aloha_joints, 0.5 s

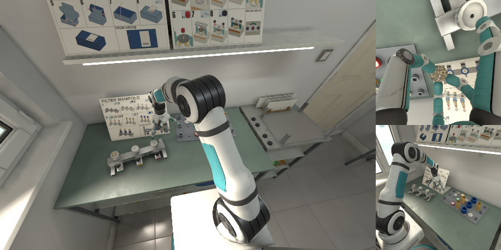R joints -23 36 91 0 53 -2, 601 229 137, 0 0 -100, 91 42 0, 27, tips 0 -21 133, 93 -30 143, 13 18 132, -13 17 132, -94 -30 143. Torso joints 713. Base. Camera 20 174 817, 65 -12 -75, -18 -98 0
[-0.400, 0.628, 1.591, -0.002, 0.922, -0.037, 0.17, 0.000, -0.021, 0.133, 0.093, -0.030, 0.143, 0.013, 0.018, 0.132, -0.013, 0.017, 0.132, -0.094, -0.030, 0.143, 0.713, 0.000, 0.000, 0.000]

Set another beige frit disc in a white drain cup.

[-0.603, 0.609, 1.579, 0.001, 0.954, -0.137, 0.07, 0.000, -0.018, 0.130, 0.094, -0.030, 0.142, 0.012, 0.016, 0.131, -0.011, 0.015, 0.131, -0.095, -0.030, 0.142, 0.713, 0.000, 0.000, 0.000]
